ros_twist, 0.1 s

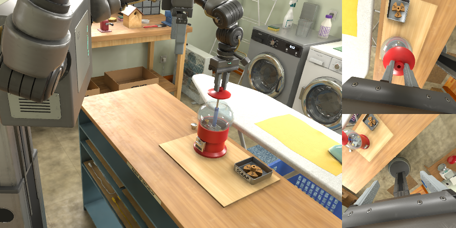R 379 -77 579, 0 0 -100, 0 -100 0, 110. L 604 258 306, 0 0 -100, -87 -50 1, 25. Base. Camera 283 -896 828, 11 87 -49, 99 -7 8

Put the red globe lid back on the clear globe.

right_twist: {linear: {x: 0.000, y: 0.000, z: 0.000}, angular: {x: 0.00, y: 0.00, z: 0.00}}
right_gripper: {position: 0.110}
left_twist: {linear: {x: 0.006, y: 0.036, z: -0.023}, angular: {x: 0.05, y: -0.05, z: 0.00}}
left_gripper: {position: 0.021}
cmd_vel: {linear: {x: 0.000, y: 0.000}, angular: {z: 0.00}}
